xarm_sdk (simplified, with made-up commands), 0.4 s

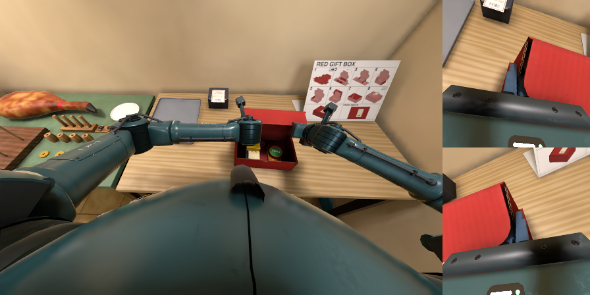R 536 -247 175, 78 -5 -62, -9 -100 -3, 2. L 535 -21 172, 77 6 -63, 10 -99 2, 2. Base. Head 7 55. Camera 102 9 605, 57 7 -82, 12 -99 0
right.set_servo_cartesian([536.4, -247.4, 174.5, -177.2, -51.4, -7.1])
right.set_gripper_position(17)
left.set_servo_cartesian([534.7, -20.5, 172.5, 177.8, -50.9, 7.6])
left.set_gripper_position(17)
base.move(0.0, 0.0, 0.0)
head.move(7.0, 54.6)

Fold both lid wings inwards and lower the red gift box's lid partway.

right.set_servo_cartesian([501.1, -251.6, 137.2, -170.9, -76.2, -11.1])
right.set_gripper_position(2)
left.set_servo_cartesian([498.1, -18.3, 137.7, 171.1, -75.7, 11.5])
left.set_gripper_position(3)
